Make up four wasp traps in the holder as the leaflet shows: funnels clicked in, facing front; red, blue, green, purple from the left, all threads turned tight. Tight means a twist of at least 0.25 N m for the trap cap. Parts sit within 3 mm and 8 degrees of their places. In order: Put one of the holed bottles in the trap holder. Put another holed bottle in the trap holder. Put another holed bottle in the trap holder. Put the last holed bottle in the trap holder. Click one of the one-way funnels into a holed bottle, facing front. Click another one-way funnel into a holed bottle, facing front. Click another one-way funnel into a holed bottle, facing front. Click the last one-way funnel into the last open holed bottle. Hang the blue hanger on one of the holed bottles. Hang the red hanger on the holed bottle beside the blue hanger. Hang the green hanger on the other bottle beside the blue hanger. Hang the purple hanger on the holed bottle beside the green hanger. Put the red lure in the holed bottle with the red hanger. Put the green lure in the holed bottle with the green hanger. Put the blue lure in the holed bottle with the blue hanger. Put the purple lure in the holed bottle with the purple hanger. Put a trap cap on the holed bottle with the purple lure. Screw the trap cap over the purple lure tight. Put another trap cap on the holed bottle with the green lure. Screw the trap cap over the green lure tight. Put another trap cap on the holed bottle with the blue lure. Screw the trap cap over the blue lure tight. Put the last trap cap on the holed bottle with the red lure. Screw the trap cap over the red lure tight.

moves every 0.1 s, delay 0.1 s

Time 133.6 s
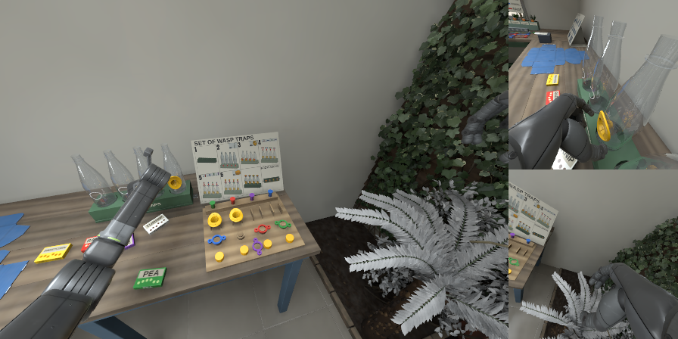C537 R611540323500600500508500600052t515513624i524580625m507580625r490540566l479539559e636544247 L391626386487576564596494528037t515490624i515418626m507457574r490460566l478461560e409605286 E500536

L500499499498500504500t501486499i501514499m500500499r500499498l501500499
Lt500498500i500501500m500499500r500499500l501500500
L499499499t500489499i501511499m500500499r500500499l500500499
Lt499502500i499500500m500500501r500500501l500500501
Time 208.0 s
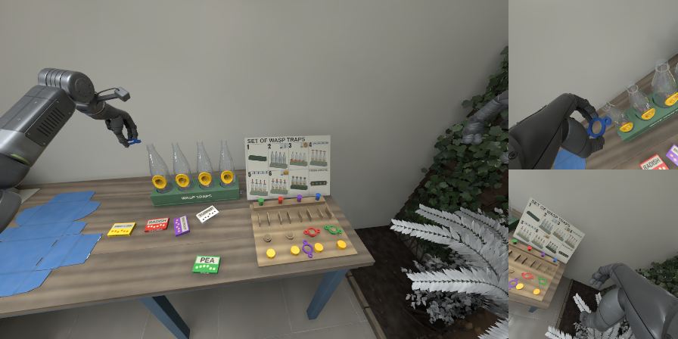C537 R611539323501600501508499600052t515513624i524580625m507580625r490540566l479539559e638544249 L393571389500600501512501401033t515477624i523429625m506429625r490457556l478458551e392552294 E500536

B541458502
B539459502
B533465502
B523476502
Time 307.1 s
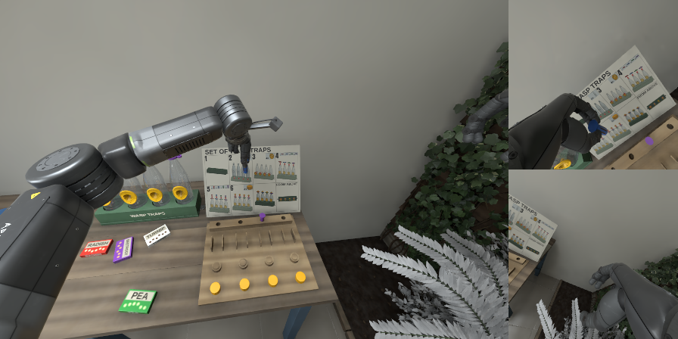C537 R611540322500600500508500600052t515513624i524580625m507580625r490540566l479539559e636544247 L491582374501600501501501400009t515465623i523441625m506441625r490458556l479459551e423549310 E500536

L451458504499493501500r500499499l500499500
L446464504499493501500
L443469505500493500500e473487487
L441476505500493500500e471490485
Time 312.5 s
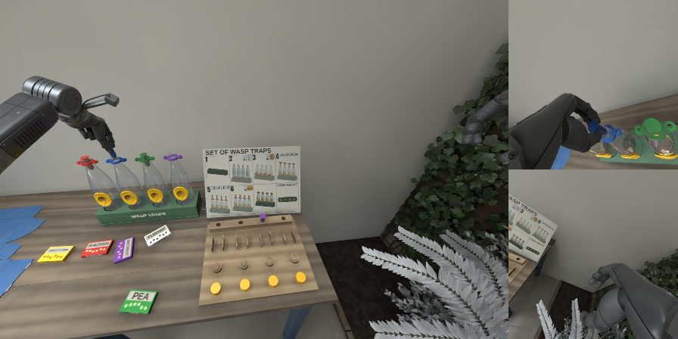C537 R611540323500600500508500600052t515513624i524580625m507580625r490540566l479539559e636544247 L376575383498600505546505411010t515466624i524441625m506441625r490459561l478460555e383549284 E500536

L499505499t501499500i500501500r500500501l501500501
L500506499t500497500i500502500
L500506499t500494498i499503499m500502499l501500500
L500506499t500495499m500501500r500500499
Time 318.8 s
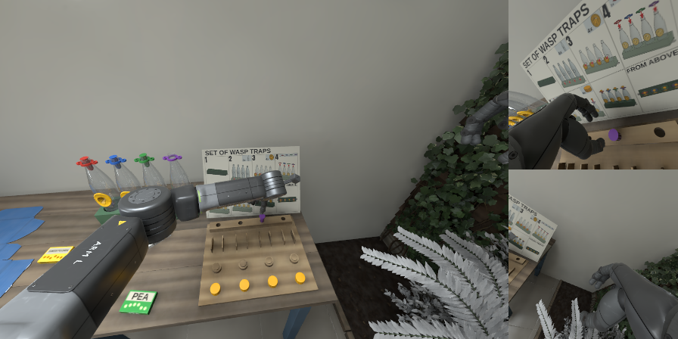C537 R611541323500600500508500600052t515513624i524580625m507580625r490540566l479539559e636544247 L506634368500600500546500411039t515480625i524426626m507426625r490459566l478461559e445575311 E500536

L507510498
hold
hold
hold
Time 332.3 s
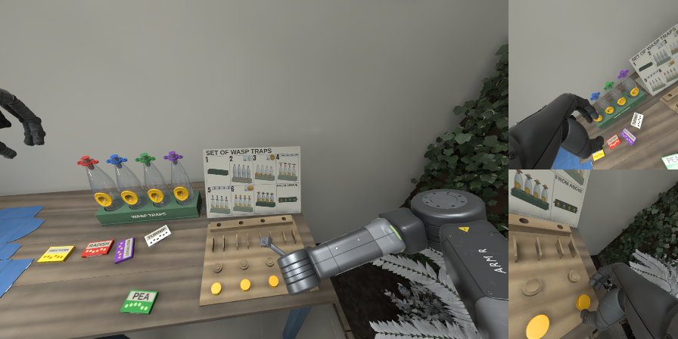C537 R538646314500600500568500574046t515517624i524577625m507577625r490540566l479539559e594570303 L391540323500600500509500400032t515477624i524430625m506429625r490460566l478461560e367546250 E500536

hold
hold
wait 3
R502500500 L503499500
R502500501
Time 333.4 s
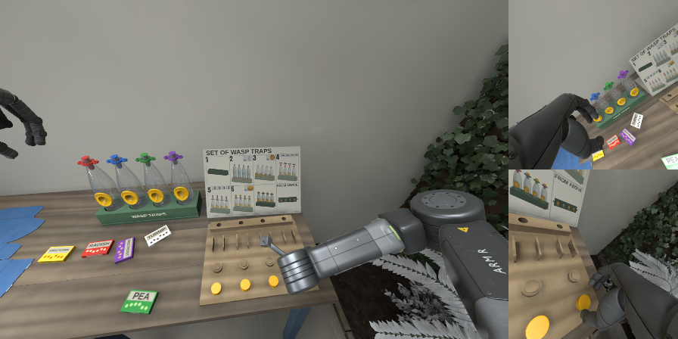C537 R539646315500600500568500573046t515517624i524577625m507577625r490540566l479539559e594570303 L392540323500600500509500400032t515477624i524430625m506429625r490460566l478461560e367546250 E500536

R501507499
R501515498
R500520497
R500519497e494510501
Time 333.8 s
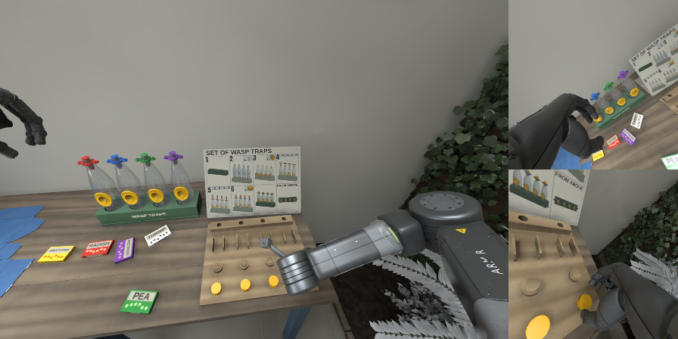C537 R539649314500600500568500573046t515517624i524577625m507577625r490540566l479539559e593572303 L392540323500600500509500400032t515477624i524430625m506429625r490460566l478461560e367546250 E500536

R501513498
hold
hold
Rt500503500i500497500m500497500
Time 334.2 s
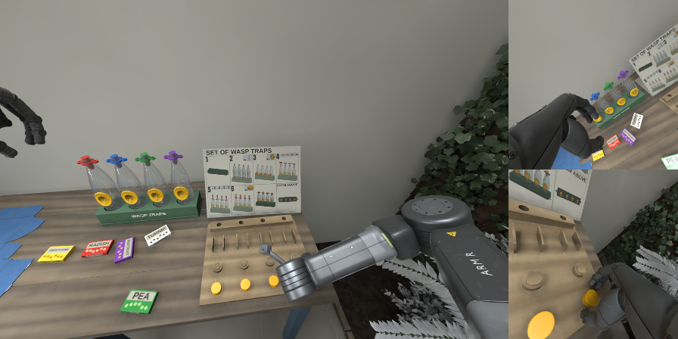C537 R539654314500600500568500573046t515517624i524577625m507577625r490540566l479539559e592574303 L392540323500600500509500400032t515477624i524430625m506429625r490460566l478461560e367546251 E500536

Rt500508500i500492500m500492500
Rt500509500i500491500m500492500
Rt500505500i500498500m500498500r500500499
Rt499500500i500499500m500498500r499500500
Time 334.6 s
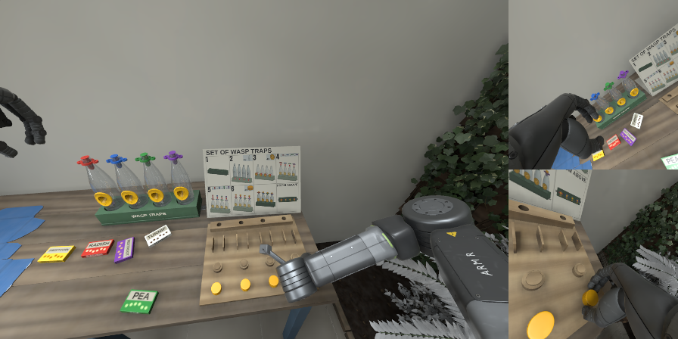C537 R539654314500600500568500573031t515524624i524569625m507570625r490540566l479539559e592574303 L392540323500600500509500400032t515477624i524430625m506429625r490460566l478461560e367546251 E500536

Rt499503500i500496500m500495500r499500500
Rt500504500r500500501
Rt500502500i500499500m500499500r501500500
Rt501505499i499499500m499498499r500500499l500500499
Rt501510498i499497499m499496498r500500497l501500497
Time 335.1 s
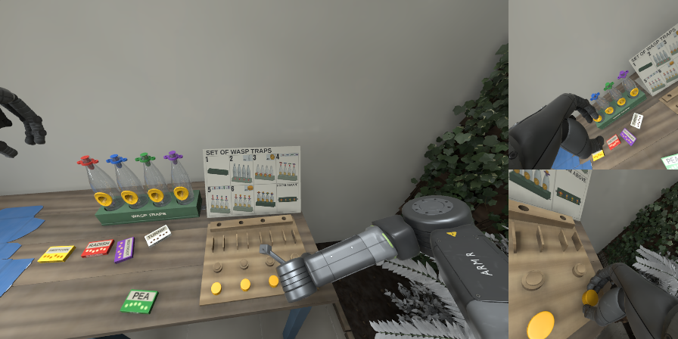C537 R539654314500600500568500573027t515525625i524567625m507567626r490540566l479539559e592574303 L392540323500600500509500400032t515477624i524430625m506429625r490460566l478461560e367546251 E500536

Rr500500497
Rt500510498i500495499m500494498r500500497l501501497
Rt500508498i500496499r500500497
Rt499506499i500497500m500495499r500500497l500500498
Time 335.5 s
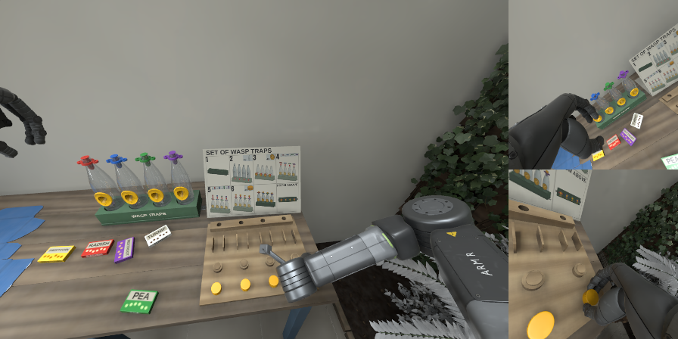C537 R539654314500600500568500573024t516527624i523566625m506567625r490540563l479540556e592574303 L392540323500600500509500400032t515477624i524430625m506429625r490460566l478461560e367546251 E500536

Rr500500497l500500498
Rl500500498
R500491500500499500500t500507498r500501498l500501498
R500477501500498500500
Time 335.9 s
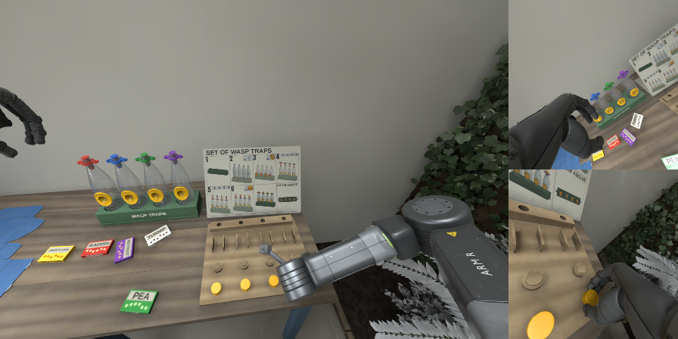C537 R539654314500600500568500573025t515527625i524566626m506567625r490540560l479540554e592574303 L392540323500600500509500400032t515477624i524430625m506429625r490460566l478461560e367546251 E500536

R501460506501494500500t500506498i500499499m500496498r500502499e510474500
R503449512500489500500i499498499e518462497
R504443518500483500500t500507499e523452493
R505441520500480501500m500496499e526452486
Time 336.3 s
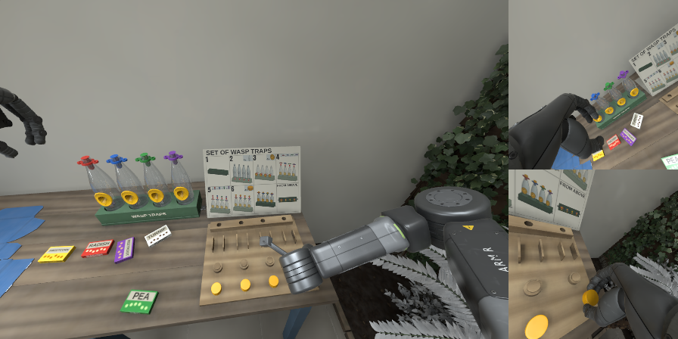C537 R539642316500600500562499578025t515526624i524566625m506567625r490542558l478541552e596566303 L392540323500600500509500400032t515477624i524430625m506429625r490460566l478461560e367546250 E500536

R505440521500479500500e528453482 Le500501500
R505439522500479500500e529457477
R504441521500479500500r499501499e527463475
R504440521500479501500e526467472
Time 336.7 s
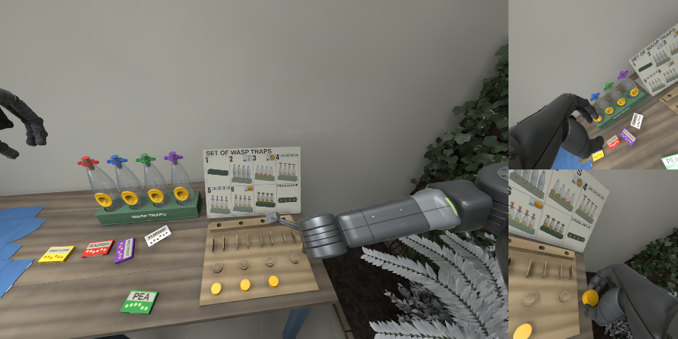C537 R540619324500600500539500592025t515527625i523566625m506567625r490542558l479541552e606548297 L392540323500600500509500400032t515477624i524430625m506429625r490460566l478461560e367546250 E500536

R505439522500479500500
R505441522500479500500
R505440522500479500500
R505440522500479500500
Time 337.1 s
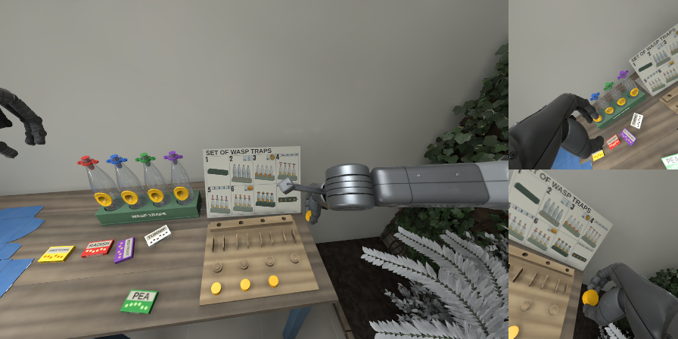C537 R541597332500600500513500599025t515527625i523566625m506567625r490543557l478541552e614537287 L392540323500600500509500400032t515477624i524430625m506429625r490460566l478461560e367546251 E500536

R506445526500479500500e507486486
R506453532500478500500e502489493
R508466541500478500500
R509480551501478500500t499508498
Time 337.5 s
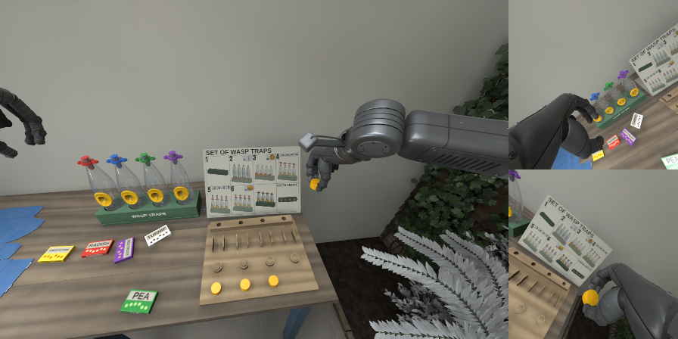C537 R543576342500600500485500599025t515527625i523566625m506567625r490543557l478541552e617532282 L392540323500600500509500400032t515477624i524430625m506429625r490460566l478461560e367546251 E500536

R511492558500479500500t499509497i500497499m500495498r500500499l500501499
R512497562501479500500t499510497m500494498
R512499562501479500500t500510498i500496499e476511527
R512500561501479500500r500501499e469511530
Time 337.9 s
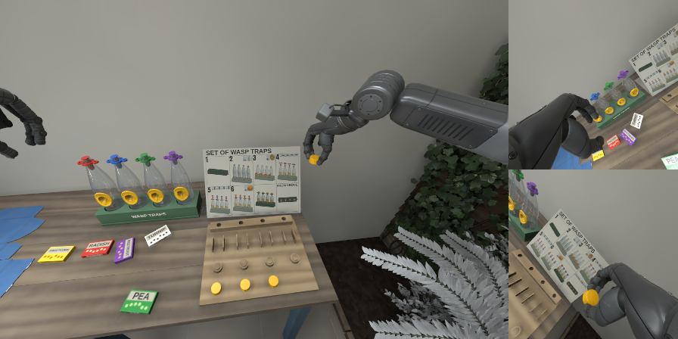C537 R546570363500600499459501591024t514527624i523566625m506567625r490542557l478542552e613535288 L392540323500600500509500400032t515477624i524430625m506429625r490460566l478461560e366546250 E500536

R510500555501481500500e463510532
R509500547501484500500e462509528
R508500539501487500500
R507499533501488500500
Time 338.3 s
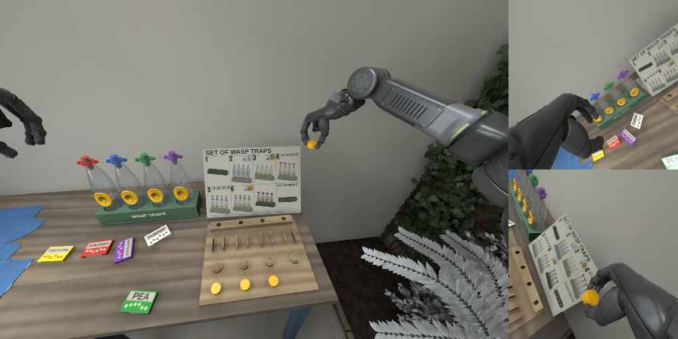C537 R550570384499600499437500578024t514527624i524565625m506567625r490543556l478542551e599538299 L391540323500600500509500400032t515477624i524430625m506429625r490460566l478461560e367546250 E500536

R505500521501492499500
R503499510
R503499501
Rt501507499i499499500m500495499
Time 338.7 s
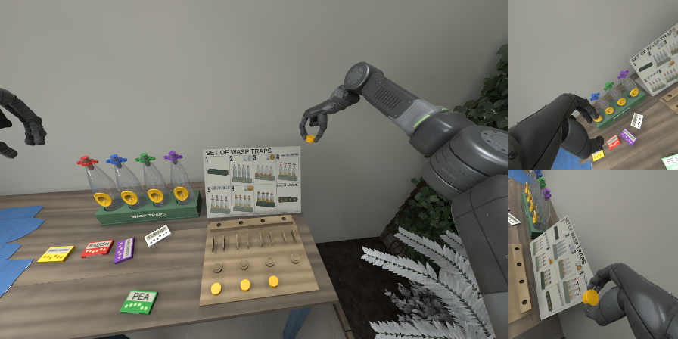C537 R551570394500600500429500570024t514527624i524565625m506567625r490543556l478542551e587540305 L392540323500600500509500400032t515477624i524430625m506429625r490460566l478461560e367546250 E500536

hold
Rr500499501
Ri500497499
B500504504
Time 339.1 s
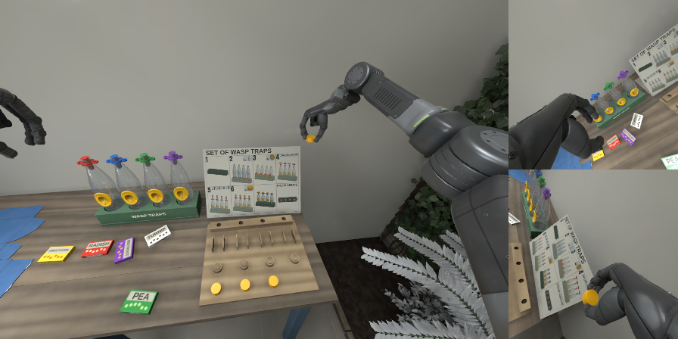C537 R552570394500600500429500570025t514527625i523566625m506567626r490543556l478542551e587540306 L392540323500600500509500400032t515477624i524430625m506429625r490460566l478461560e367546250 E500536

B501513512
Rt500506498i500499500m500496498l501499501 B501525522
B502536531
B502544538
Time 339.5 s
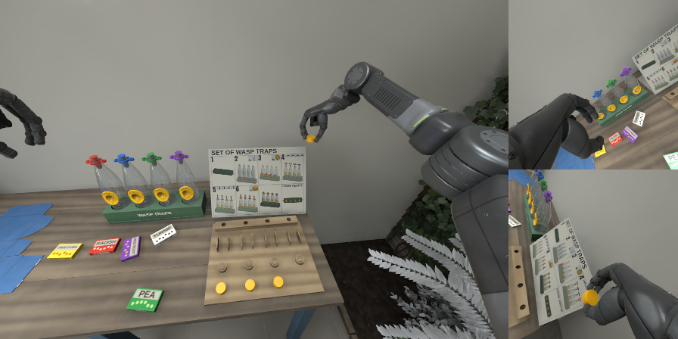C537 R551571394499600500429499570025t514527625i524566625m506567626r490542557l478542552e585540306 L391539323499600500509500400032t515477624i524430625m506429625r490460566l478461560e364546250 E500536

B502551544
B501555548
B501558550
B501557550
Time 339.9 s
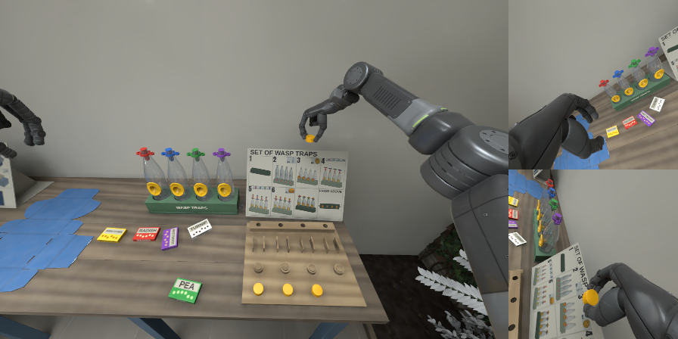C537 R551571394500600500429500570025t514527624i524566625m506567625r490542557l479541552e587539305 L391540323500600500509500400032t515477624i524430625m506429625r490460566l478461560e367546249 E500536

Rt500507499i499497500m500495499 B501556549
B501552546
B501547541
B501538534
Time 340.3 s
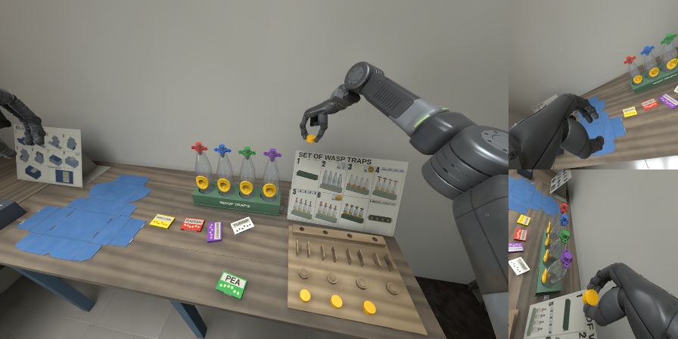C537 R552570394500600500429500570025t514527624i523566626m506567626r490542557l479541552e588539305 L392540323500600500509500400032t515477624i524430625m506429625r490460566l478461560e367546250 E500536

R504500498500500501500 B501528525
R506500498t501506498i500498499m500496498 B501518516
Rr500500501
Rt500506499i500499499l500500501
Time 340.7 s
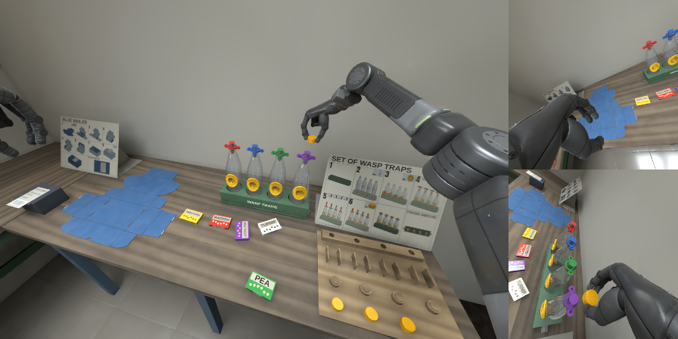C537 R553570394500600500429500570025t514527624i523566626m506567626r490542557l479541552e590540305 L393540323500600500509500400032t515477624i524430625m506429625r490460566l478461560e369546251 E500536

Rt500507499i500498499
hold
R496498499r500500499
Rl500500499
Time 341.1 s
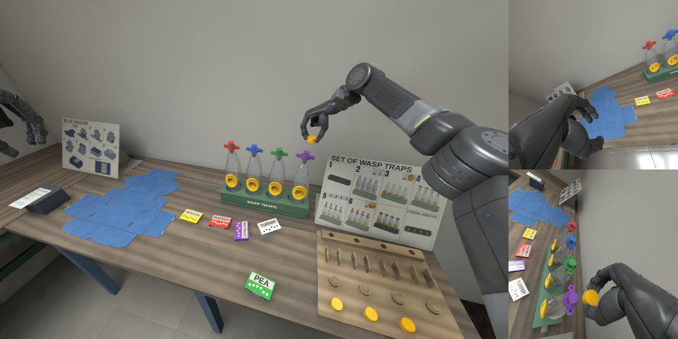C537 R552571394499600500429500570025t515527624i524566625m506567625r490542558l478541553e586540305 L392540323500600500509500400032t515477624i524430625m506429625r490460566l478461560e366546250 E500536

hold
hold
hold
hold
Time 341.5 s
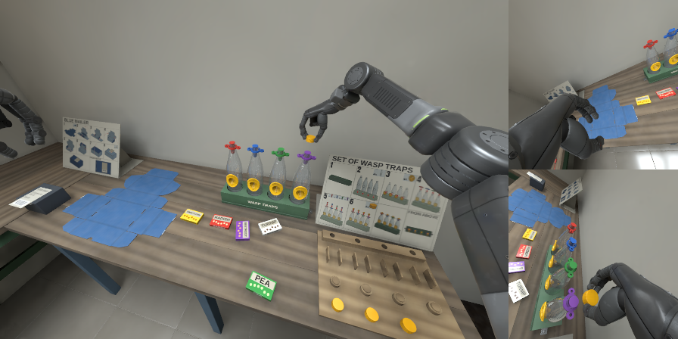C537 R551570394500600500429500570025t515527624i524566625m506567625r490542557l478541552e587540306 L392540323500600500509500400032t515477624i524430625m506429625r490460566l478461560e367546250 E500536

hold
hold
R496508498500499500500 L520507505504506503500t500507500i500493500m500494500
R493516498500498500500 L541514511508512506500t500513500i500488500m500488500
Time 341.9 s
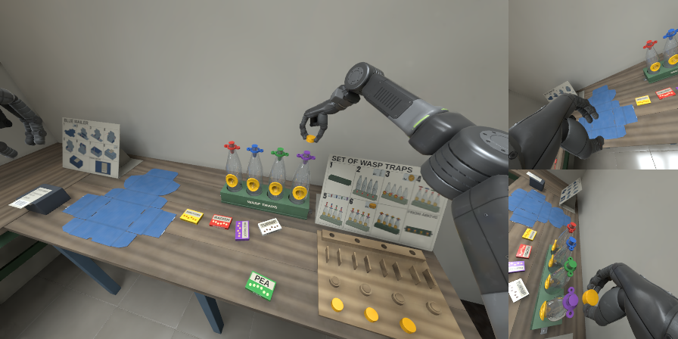C537 R551571394500600500429500570025t515527624i524566625m506567625r490542557l478541552e587540306 L392540323500600500509500400032t515477624i524430625m506429625r490460566l478461560e367546250 E500536

R495515498 L556520515510516509500t500517500i500484500m500484500
L557520515510516509500t500518500i500483500m500483500
R501500499 L556520514510517509500t500515500i500485500m500485500
L554520514511517508500
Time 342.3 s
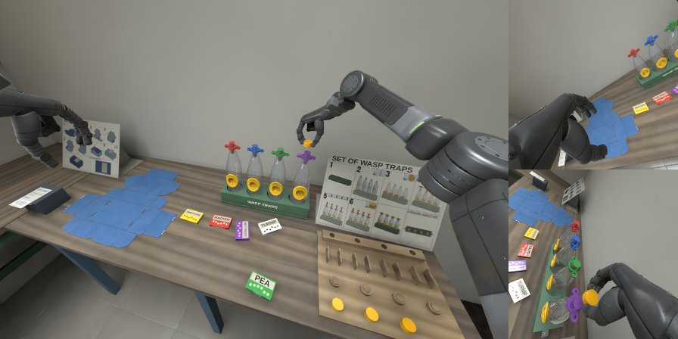C537 R549575394500600500428500569025t515527624i524566625m506567625r490542557l478541552e588542306 L408547329491599512491511401067t514494624i524412625m506412625r490460566l478461560e367547253 E500536

L554521514511517508500
L554521514511516508500e508499521
L554521514510516508500e509500524
L554520515511516508500
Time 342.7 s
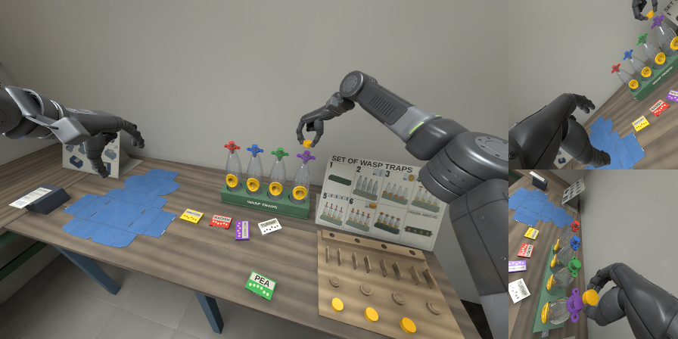C537 R549575394500600500428500569025t515527624i524566625m506567625r490542557l478541552e588542306 L428555335484595528468522408085t514503624i524403625m506403625r490460566l478461560e369548260 E500536

L554521515511516508500
L554521515511517509500
L554521514510517509500
L553521514510517508500
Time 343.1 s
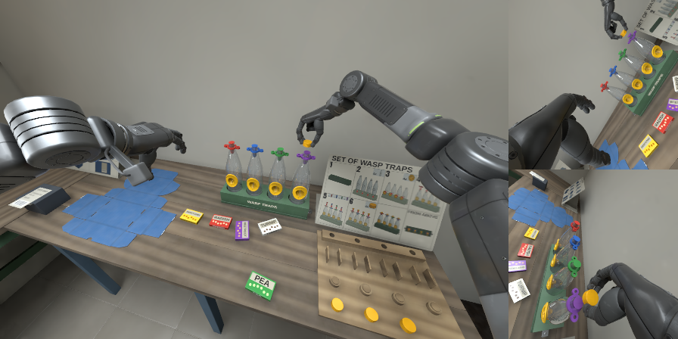C537 R549575394500600500428500569025t515527624i524566625m506567625r490542557l478541552e587542306 L449563342482588544446529421085t514503624i524403625m506403625r490460566l478461560e375550272 E500536

L553521514511516508500
L553522515511516508500e525510532
L553521515511516509500
L552521515511517509500
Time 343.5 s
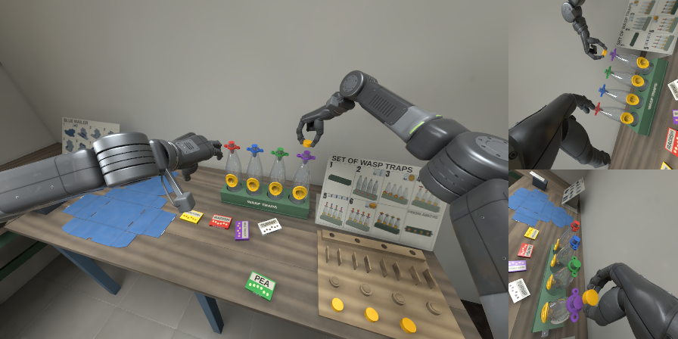C537 R549575394500600500428500569025t515527624i524566625m506567625r490542557l478541552e588542306 L469571348483579559428531438085t514503624i524403625m506403625r490460566l478461560e384554285 E500536

L552522514511517509500
L552522515510517508500
L552521515510517508500
L551521515511517508500e533512521
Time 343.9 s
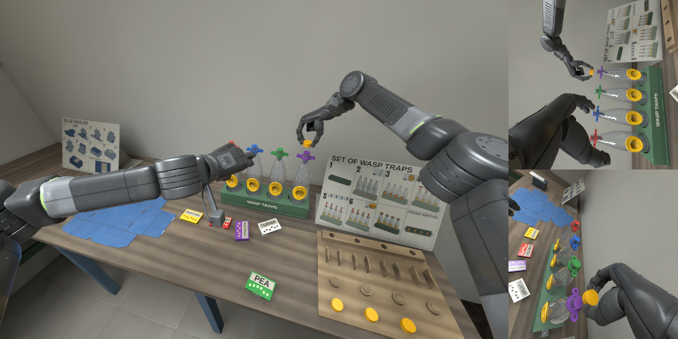C537 R549575393500600500428500569025t515527624i524566625m506567625r490542557l478541552e587542305 L489579355489568572413528460085t514503624i524403625m506403625r490460566l478461560e396559296 E500536

L551522515511517508500e536511520
Rt499507498 L551521516511516508500e537508519
L550521516510516508500e538509517
L550521516511516508500e538508515
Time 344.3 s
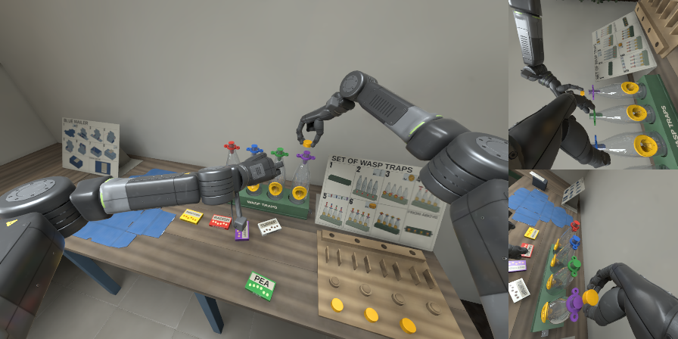C537 R549575393500600500428500569025t515527624i524566625m506567625r490542557l478541552e587542305 L509587362499557582404522484085t514503624i524403625m506403625r490460566l478461560e409563304 E500536

L550521516511517508500e539508513
L550521516511517509500e541504512
L550521517510517509500e545501511
L548520516510516508500e546499509
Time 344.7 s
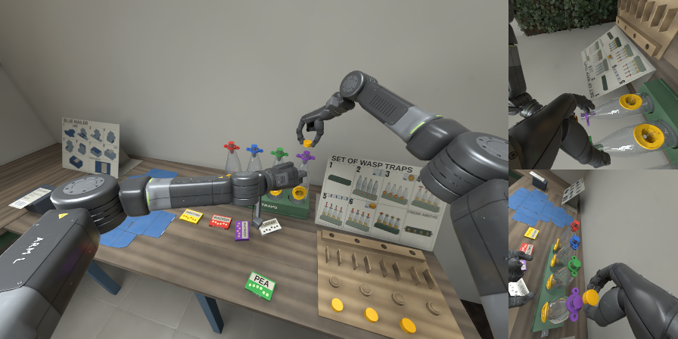C537 R549575393500600500428500569025t514527624i524566625m506567625r490542557l478541552e587542305 L529596368512546588401511507085t514503624i524403625m506403625r490460566l478461560e424566309 E500536

L537514513508512506500e538499506
L523508508505508504500
L509502504
hold
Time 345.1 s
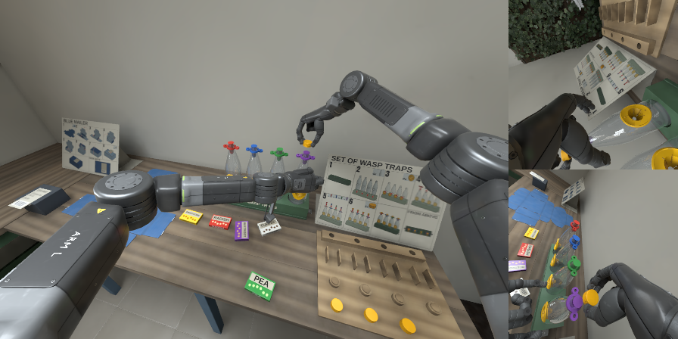C537 R549575393500600500428500569025t514527624i524566625m506567625r490542557l478541552e587542305 L544602373523538590403500524085t514503624i524403625m506403625r490460566l478461560e438565311 E500536

hold
hold
hold
hold
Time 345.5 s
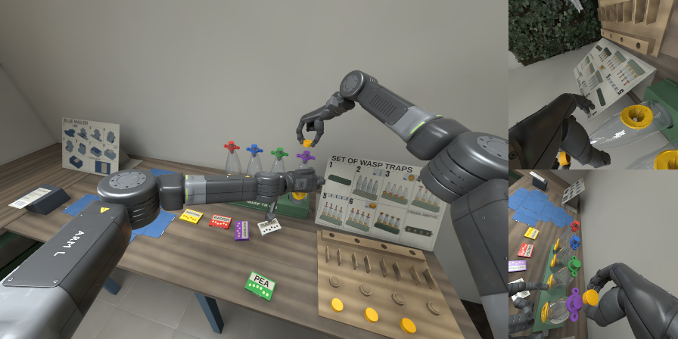C537 R549575393500600500428500569025t514527624i524566625m506567625r490542557l478541552e587542305 L545602374523538590403500525085t514503624i524403625m506403625r490460566l478461560e439565312 E500536

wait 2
Rt501507499i499498500m500495499
hold
R497498498 L497499498
R497498497 L496499498
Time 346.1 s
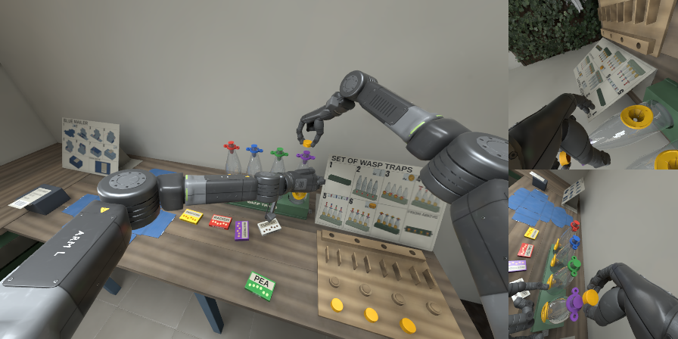C537 R549575393500600500428500569025t514527624i523566625m506567625r490542557l478541552e587542305 L545602374523538590403500525085t514503624i524403625m506403625r490460566l478461560e439565312 E500536

hold
hold
hold
L501503509501501500500
